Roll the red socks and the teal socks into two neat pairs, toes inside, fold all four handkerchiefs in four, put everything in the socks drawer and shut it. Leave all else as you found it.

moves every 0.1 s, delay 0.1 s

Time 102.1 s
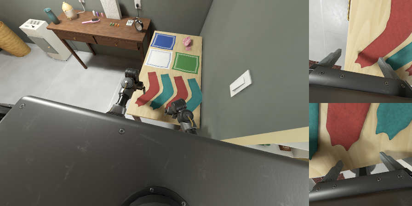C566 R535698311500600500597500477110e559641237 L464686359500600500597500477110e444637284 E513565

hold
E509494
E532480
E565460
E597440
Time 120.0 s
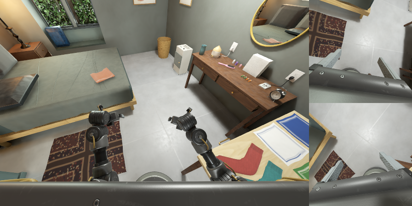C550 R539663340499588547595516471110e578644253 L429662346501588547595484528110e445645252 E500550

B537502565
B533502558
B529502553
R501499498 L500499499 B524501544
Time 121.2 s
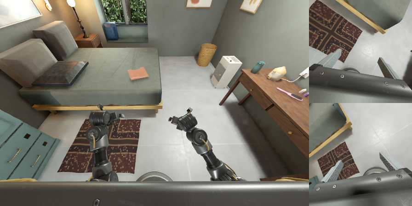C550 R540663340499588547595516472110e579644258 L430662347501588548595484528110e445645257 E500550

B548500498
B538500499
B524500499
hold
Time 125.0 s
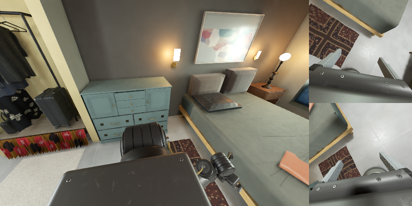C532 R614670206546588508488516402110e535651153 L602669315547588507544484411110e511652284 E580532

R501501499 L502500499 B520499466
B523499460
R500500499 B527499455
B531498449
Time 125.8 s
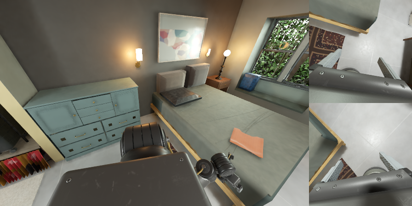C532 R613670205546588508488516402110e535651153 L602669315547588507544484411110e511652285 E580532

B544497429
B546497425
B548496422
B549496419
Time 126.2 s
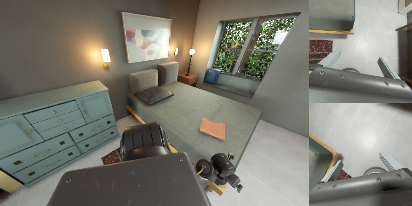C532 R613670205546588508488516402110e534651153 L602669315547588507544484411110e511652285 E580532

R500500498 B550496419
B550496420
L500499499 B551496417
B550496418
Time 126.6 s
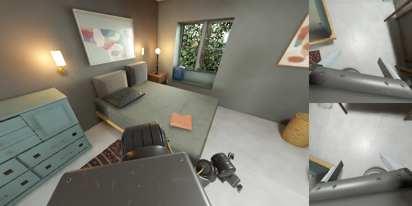C532 R613670205546588508488516402110e534651153 L602669315547588507544484411110e511652285 E580532

B550496418
B549496420
B548496421
L499499499 B546496425
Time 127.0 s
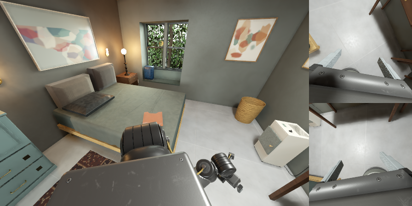C532 R613670205546588508488516402110e534651153 L602669315547588507544484411110e511652285 E580532

B545496427
R500500500 B542496432
B541497434
B538497440
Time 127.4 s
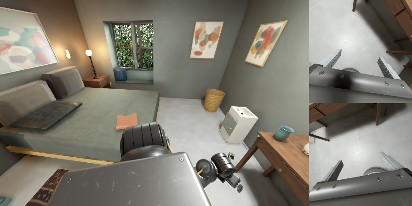C532 R613670205546588508488516402110e534651153 L602669315547588507544484411110e511652285 E580532

B535497443
B531497449
B528498456
L498499500 B525498462
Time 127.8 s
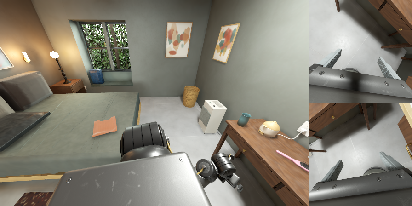C532 R613670205546588508488516402110e534651153 L602669315547588507544484411110e510652285 E580532

B521498468
R500500501 L499500501 B517499474
B513499480
R499499501 B509499485
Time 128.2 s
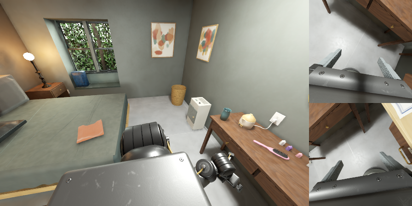C532 R613670205546588508488516402110e534651153 L602669315547588507544484411110e510652285 E580532

L498499501 B505499491
B504499496
B513499498
B527499499
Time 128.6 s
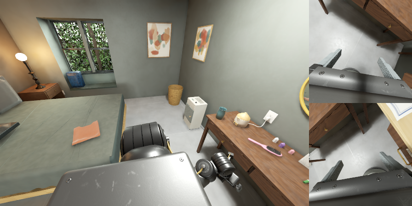C532 R614669206546588508488516402110e536651153 L602668315547588507543484411110e513652285 E580532

B541499505
B550500508
L505503501 B554500509
B553500508
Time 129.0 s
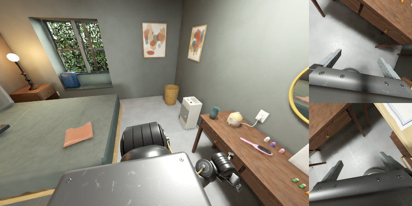C532 R613670206546588508488516402110e534651153 L601669315547588507544484411110e510652285 E580532

B545501507
B532501508
B518501506
hold
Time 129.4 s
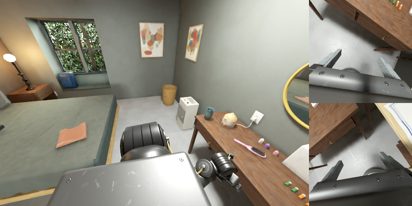C532 R613670206546589508488516402110e533651153 L601669315546588507544484411110e509651285 E580532

hold
hold
hold
hold
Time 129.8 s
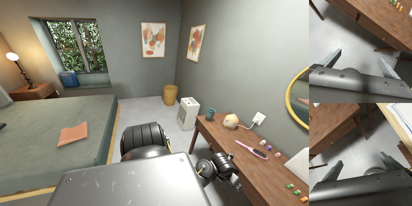C532 R614670206546588508488516402110e535651153 L602669315547588507544484411110e512652285 E580532

hold
hold
hold
B500500500 E498500
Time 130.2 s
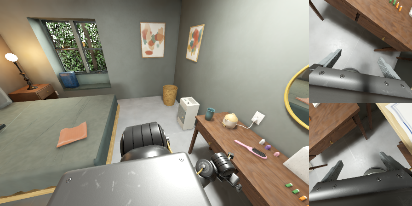C532 R614670206546588508488516402110e535651153 L602669315547588507544484411110e511652285 E580532

E488501
E470503
E445505
E420508
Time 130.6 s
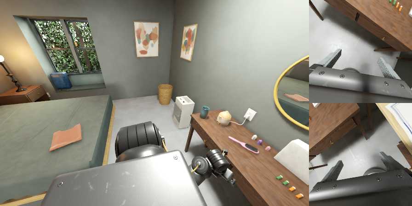C533 R615670218545588513498516401110e542651158 L591669326546588512553484417110e504651286 E574533

E396510
E374512
E355513
E341514
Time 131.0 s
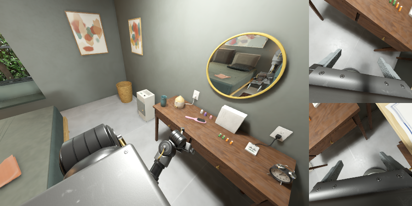C536 R605668277533588534547516413110e571650188 L531668359534588533587484453110e475650281 E544535

E330516
E325516
E323517
E326516
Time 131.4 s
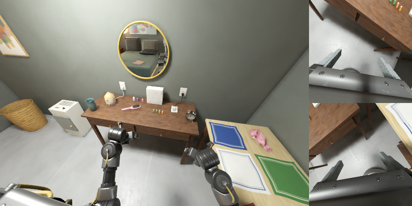C539 R553667332505588547590516460110e580648241 L444666352507588547597484516110e448649256 E507539

E335515
E347514
E364513
E383511
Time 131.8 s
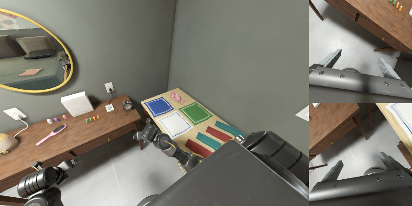C543 R463666340470588536592516536110e547647296 L373665277471588538557484581110e443647212 E461543

E406509
E432506
E459504
hold
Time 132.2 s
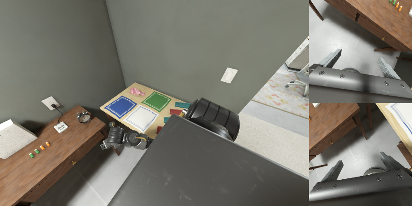C545 R428665321460588524574516565110e522646308 L364664231460588526526484595110e452647194 E442545

hold
hold
hold
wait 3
B507500500
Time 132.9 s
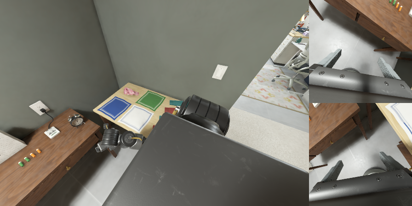C545 R425665319459588523572516567110e520646309 L364664228459588525523484596110e453647193 E440545

B522500500
B536500500
B543500501
B542500501
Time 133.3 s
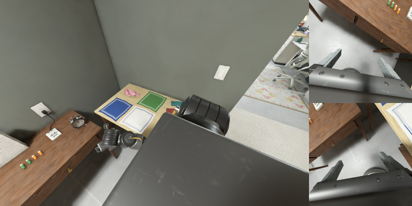C545 R425665320459588523572516567110e516646311 L364664228459588525523484596110e450647195 E440545

B533500501
B517500500
B504500497
B500500492
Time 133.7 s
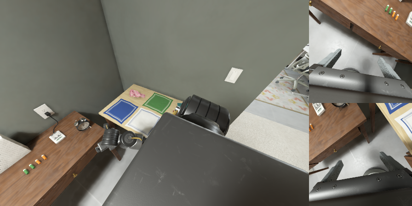C545 R426665319460589523572516567110e521646308 L365665227460588524523484596110e455646192 E440545

B501500484
B503500477
R497502503 L497502503 B504500471
L499501502 B505500465
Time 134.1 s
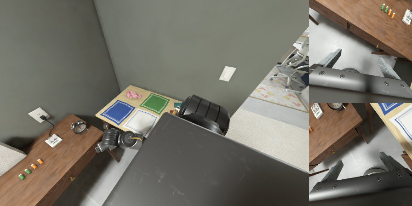C545 R425665320459588523572516567110e519646310 L364664228459588525523484596110e453647193 E440545

B505500459
B506500453
R501500500 B507500447
L499500502 B508500442
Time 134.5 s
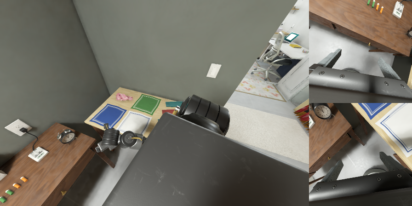C545 R425665320459588523572516567110e521646310 L364664228459588525523484596110e452647195 E440545

R500501502 B508500438
B509500433
B510499429
B510499425
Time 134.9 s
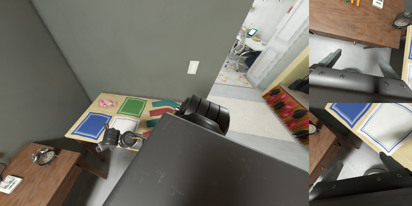C545 R426665320459588523572516567110e522646309 L364664228460588525523484596110e452647195 E440545

B510499422
B511499422
B511499419
B511499417
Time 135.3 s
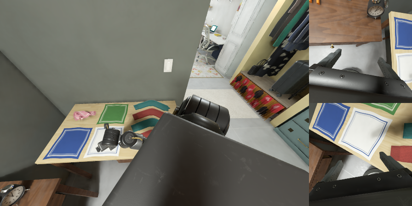C545 R426665320459588523572516567110e522646309 L364664228460588525523484596110e452647195 E440545

B511499416
B512499416
B512499417
L500500501 B511499418
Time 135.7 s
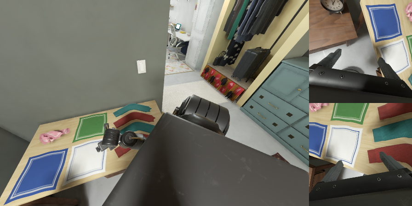C545 R426665320459588523572516567110e522646309 L364664228459588525523484596110e452647195 E440545

B510499420
B510499421
B510499424
B510499428
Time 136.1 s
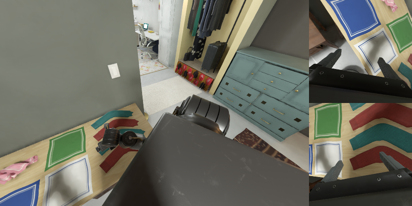C545 R426665320459588523572516567110e522646309 L364664228460588525523484596110e452647194 E440545

L500500499 B510499431
B509499436
B508499440
B507499444
